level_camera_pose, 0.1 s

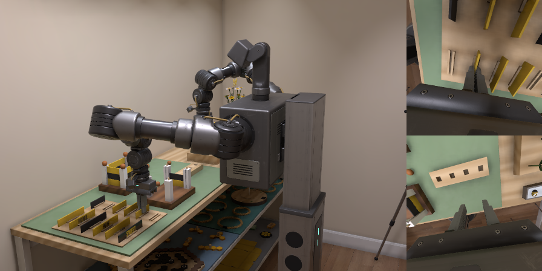R -8 537 2003, 0 100 0, 46 0 89, 37. L -245 688 1533, 0 100 0, -89 0 46, 3. Base. Camera 727, 0 25 97, 100 2 0
R498634751500600500546500589037 L439672633500600500411500546003 B500500500

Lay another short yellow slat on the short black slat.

L439671633500600500411500546000
